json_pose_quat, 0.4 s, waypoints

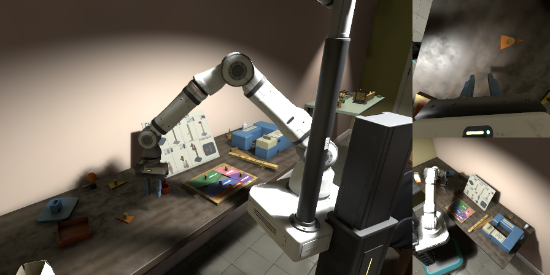R 291 535 79, -4 1 -100, 54 84 -1, 30. Base. Camera -535 677 618, 86 -37 -36, -39 -92 1
{"arm": {"position": [0.291, 0.535, 0.079], "rotation": [0.019, -0.283, -0.959, -0.001], "gripper": 0.030}, "base": [0.000, 0.000, 0.000]}

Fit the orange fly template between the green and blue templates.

{"arm": {"position": [0.271, 0.645, 0.061], "rotation": [-0.001, -0.174, -0.985, 0.000]}}
